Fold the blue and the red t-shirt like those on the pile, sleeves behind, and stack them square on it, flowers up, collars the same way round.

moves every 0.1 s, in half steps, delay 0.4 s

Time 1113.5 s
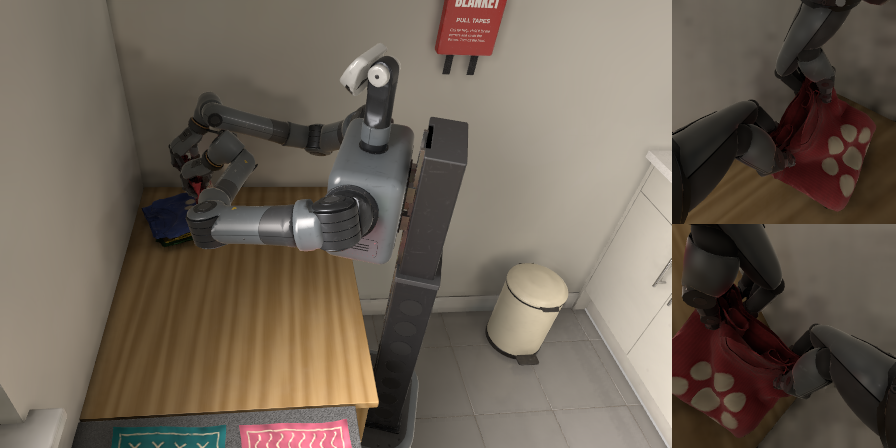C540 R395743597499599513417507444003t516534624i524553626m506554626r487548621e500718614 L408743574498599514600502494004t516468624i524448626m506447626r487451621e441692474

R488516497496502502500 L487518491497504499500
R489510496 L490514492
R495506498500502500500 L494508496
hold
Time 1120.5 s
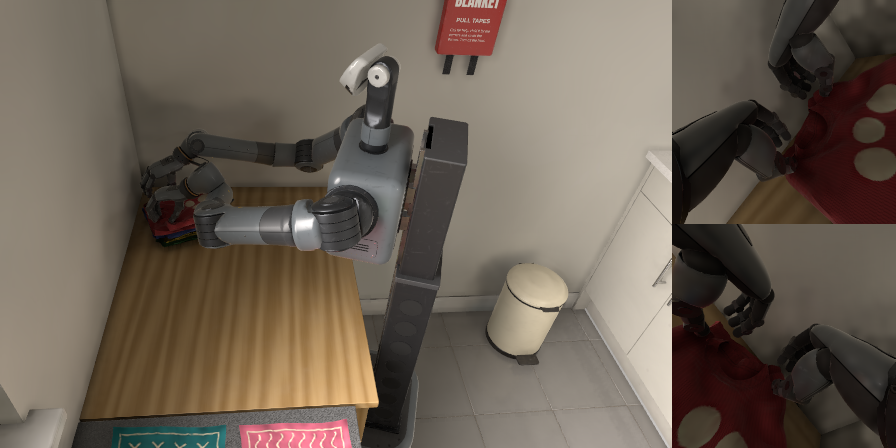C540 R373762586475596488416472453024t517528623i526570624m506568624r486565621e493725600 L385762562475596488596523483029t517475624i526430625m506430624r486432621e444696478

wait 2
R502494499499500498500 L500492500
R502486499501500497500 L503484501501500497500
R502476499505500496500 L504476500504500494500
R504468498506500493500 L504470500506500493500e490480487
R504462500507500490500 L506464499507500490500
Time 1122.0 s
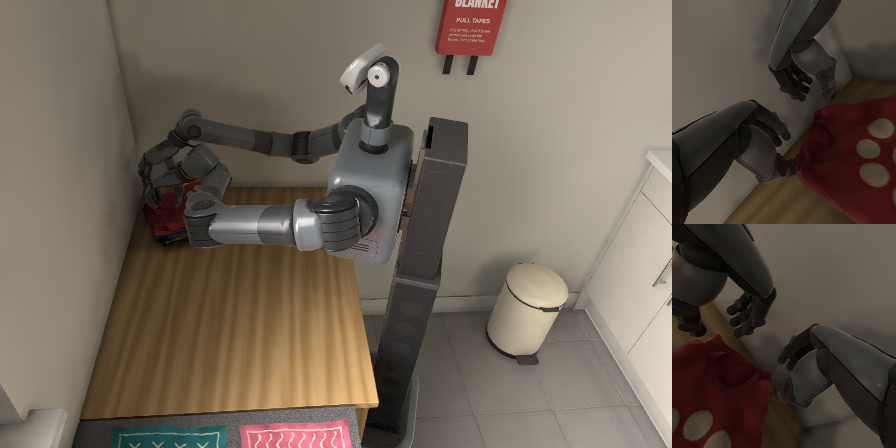C540 R375747586487599498414487451031t517524623i526571624m506571624r485571621e489719603 L388747563487599498598513485031t517477624i526430625m506429624r485429621e440690472

R502496499502500499500
hold
hold
R504498500t500496500i500503500m500503500r500504500 L505498498t500503500i500497500m500497500r500497500e498492496
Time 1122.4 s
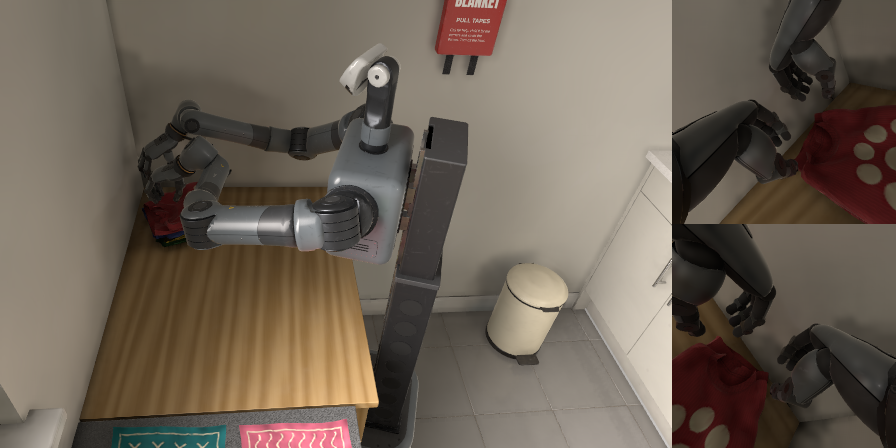C540 R376742586491600501413493451031t517524623i526571624m506571624r485571621e487717604 L389742563491600501598509485031t517477624i526430625m506429624r485429621e439688469

R510496502t500490500i501509500m500509500r499509500 L512498497t500508500i501491500m500492500r499492500
R517494503501500502500t500485500i501514500m500514500r499512500 L521496497501500502500t500513500i501486500m500486500r499488500
R523494503t500482500i502517500m500517500r498517500 L529494496t500517500i502483500m500483500r498483500
R528492503501500502500t500482500i502518500m500518500r498517500 L532492494501500502500t500518500i502482500m500482500r498483500
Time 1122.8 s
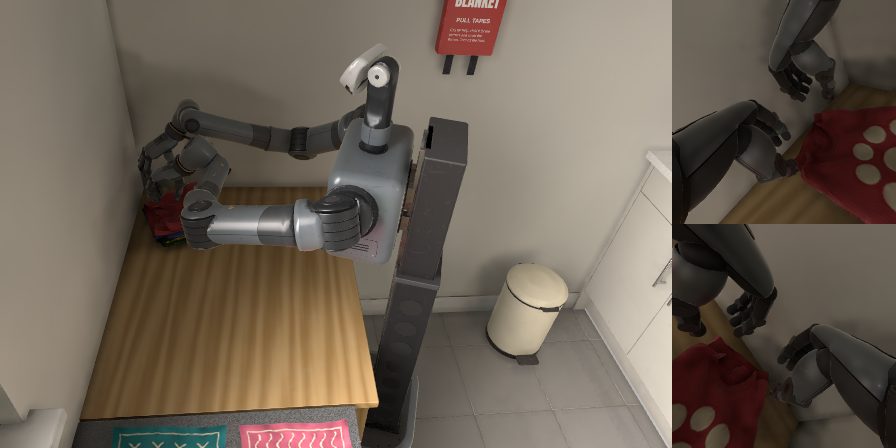C540 R377742586492600501413493451031t517523623i526571624m506571624r485571621e487716604 L389742563492600501599508485031t517477624i526430625m506429624r485429621e439688469

R531490501501500502500t500485501i502517500m500518500r499515499 L537492494501500502500t500518500i501485500m500482500r498482500
R531490501501500502500t500484499i502516499m500517500r498517500 L539492493501500502500t500517498i502484499m500482500r499485500
R532490503501500502500t500488498 L539492493499500503500t500512498
R532490503499500503500m500506500 L539494493499500503500i501493498r499493500e499496492
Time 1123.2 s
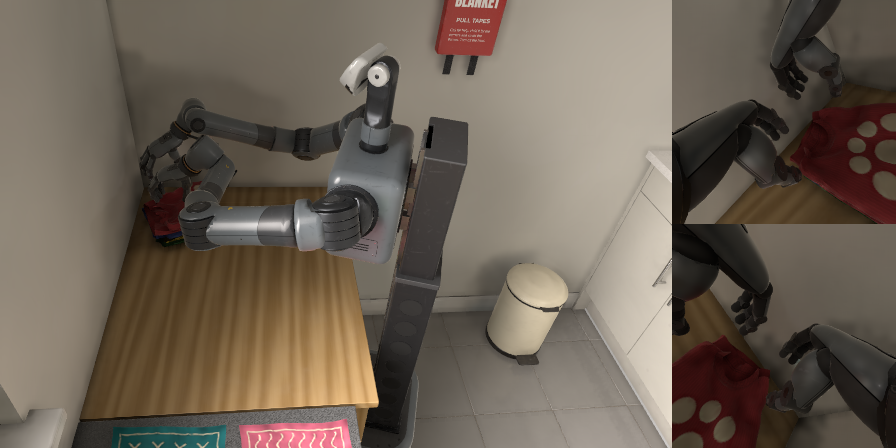C540 R381741587490600502413492451063t517507623i527587625m506587624r484586621e490718606 L394741562490600502598510485062t517492624i527414625m506413625r484414621e439687467

R532492503 L539494493501500502500e498496490
R532494503501498502500 L539492493501500502500e499498492
R531494501 L539494493501500502500
R531492501501500502500 L539496493
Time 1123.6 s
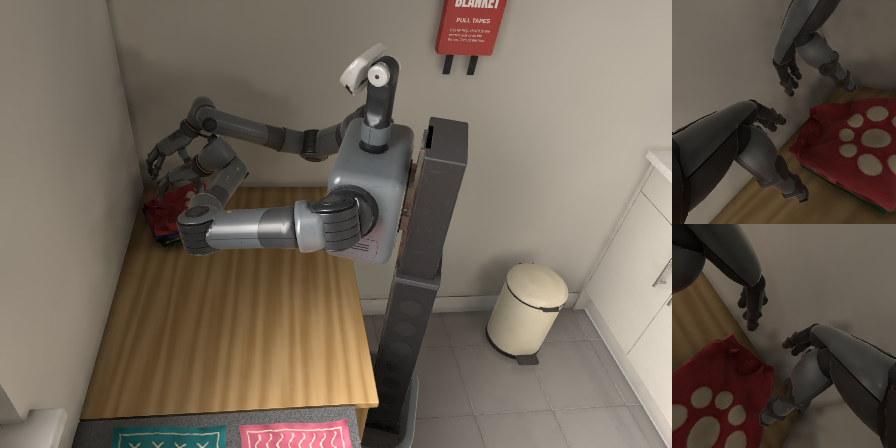C540 R387738587488599502413491451096t517489622i529606624m506606624r482606621e496721609 L403739561488599502598512485096t516511622i529395624m506394625r482397621e439688465

R532494503 L539496493
R530494504 L539494493499500503500
R530494504500500500500 L540496495
R532494503 L539498493
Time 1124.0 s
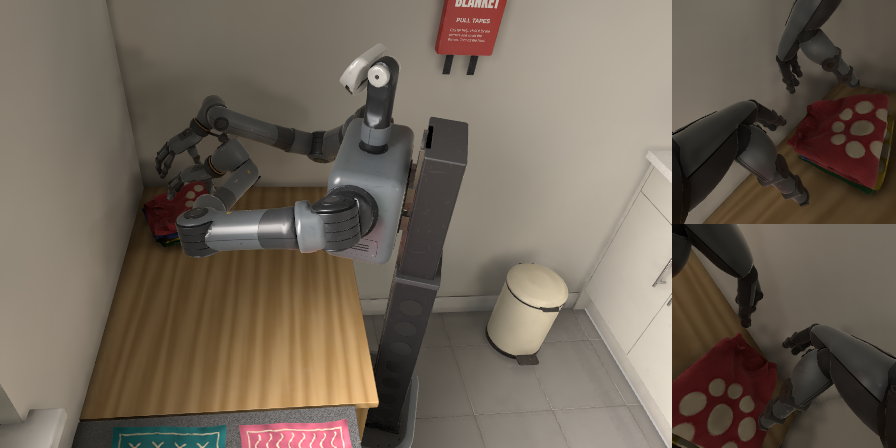C540 R394737588487599502414490451096t517487622i529606623m506607624r482607621e503723611 L411738560487599503598514485096t516513622i529398625m506393625r482393621e439688463

R532496503500500500500 L539496493e500500500
R530494504501500502500 L539496493e500498504
R530494504 L539496493501500502500e501500506
R532496503 L539498493
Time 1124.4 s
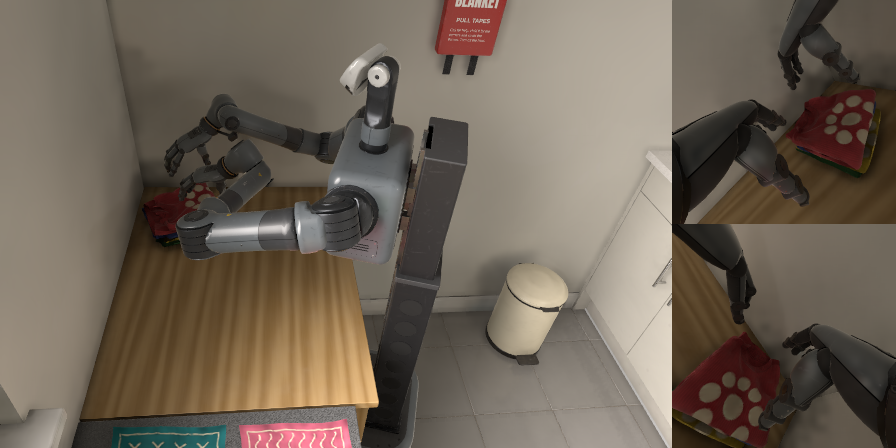C540 R401736589486599503414489451096t517487622i529606623m506607624r482607621e509725613 L419737558485599503598515485096t516513622i529398625m506393625r482393621e439689462

R532496503 L539498493498500501500
R530496504499498503500 L539498493498500501500
R531496506 L539498493
R533496505500500500500 L539498493
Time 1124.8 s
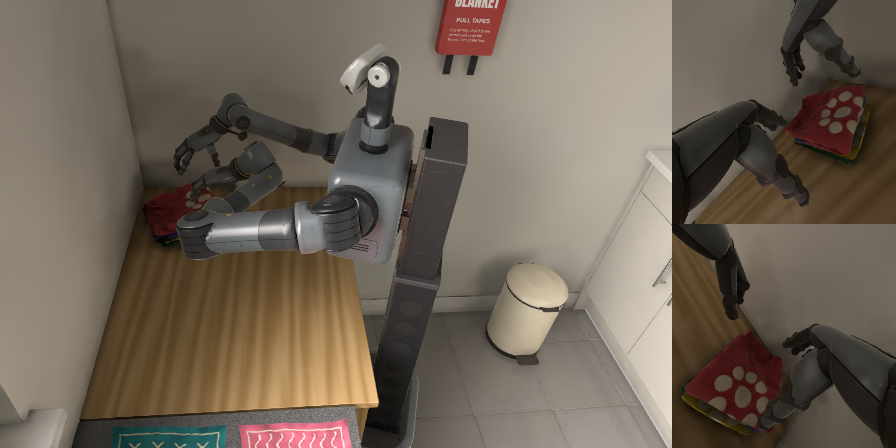C540 R408734590485599503414488451096t517487622i529606623m506607624r482607621e515726615 L428736557484599503598516485096t516513622i529398625m506393625r482393621e439689462

R532496503 L539498493
R528498503500500500500 L535498495501500502500
R523498503 L531498495e502502510
R519500502 L523500496e501500508
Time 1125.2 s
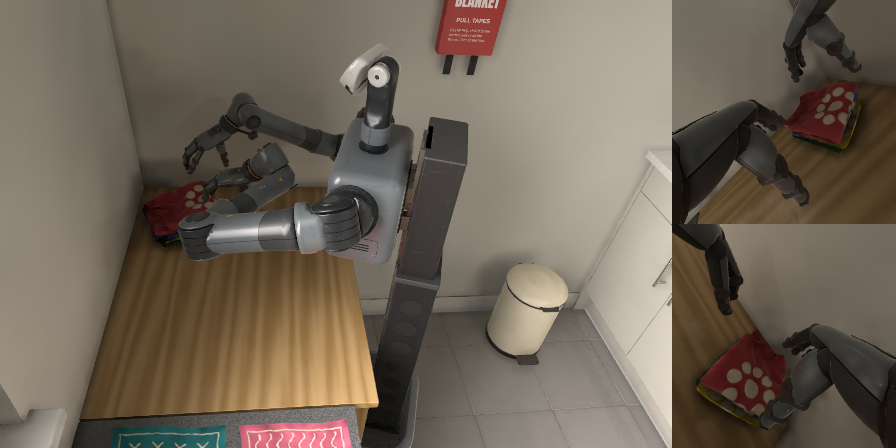C540 R415734591483599502414487450096t517487622i529606623m506607624r482607621e522727616 L436736555484599503598516485096t516513622i529398625m506393625r482393621e439691463

R513500500 L514500498498500501500e500500504
R506500499500500500500 L508500499e500500504
Le499496503
hold
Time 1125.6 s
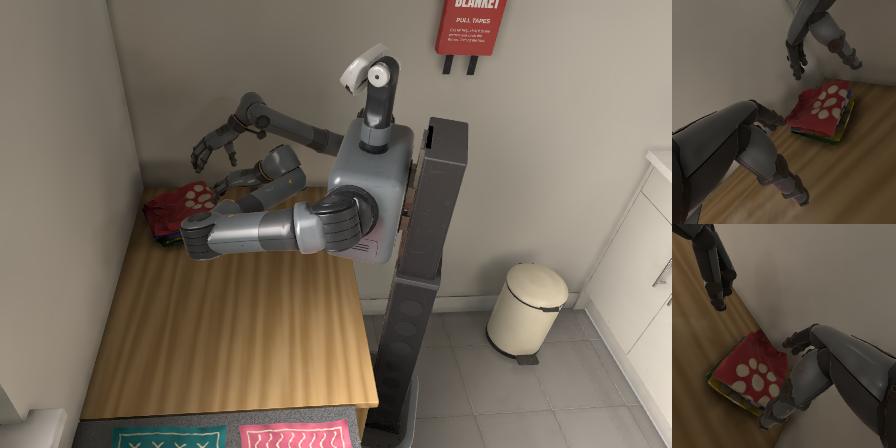C540 R421733591483599502414486450096t517487622i529606623m506607624r482607621e528727617 L444735554483598503597517485096t516513622i529398625m506393625r482393621e440692465

hold
R500500500
hold
hold
